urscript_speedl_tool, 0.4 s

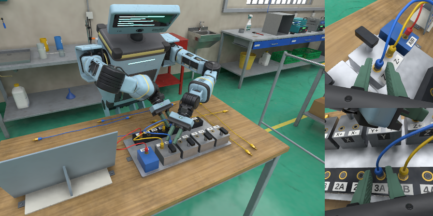R 67 627 865, 51 64 -58, -76 2 -65, 25. L 68 609 716, -42 63 -65, -85 -2 53, 25. Base. Camera 696, 2 52 85, 100 -4 0

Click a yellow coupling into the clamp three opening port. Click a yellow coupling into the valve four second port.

speedl(in_tool([0.021, 0.000, -0.034, 0.00, 0.00, 0.00]), a=5) # right
rq_move(196) # right
speedl(in_tool([0.055, 0.003, -0.064, 0.00, 0.00, 0.00]), a=5) # left
rq_move(196) # left
set_base([0.000, 0.000, 0.000])
